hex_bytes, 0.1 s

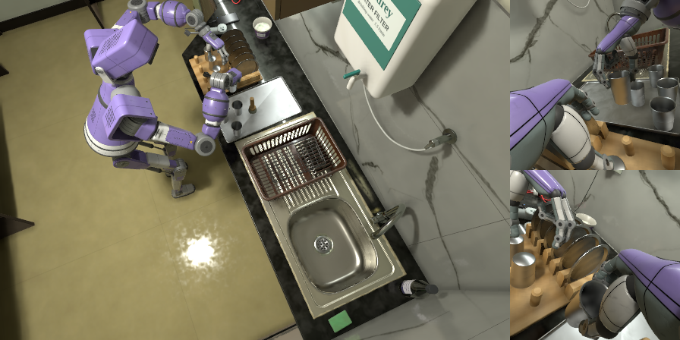R -145 1290 954, -8 99 15, 58 -8 81, 47, tips 15 15 124, 24 77 125, 6 76 125, -10 43 56. L -222 1285 1091, 5 94 -34, -89 19 41, 64, tips 15 -7 125, 24 -86 125, 6 -86 126, -10 -40 66. Base. Camera 2293, -2 94 35, 100 2 0

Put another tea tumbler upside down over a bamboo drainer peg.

8098107E37988CE842ABD8008008008008008008008008008008008008157BB7BC87B8AD7A352C800800800800800800800800800800800800800800800
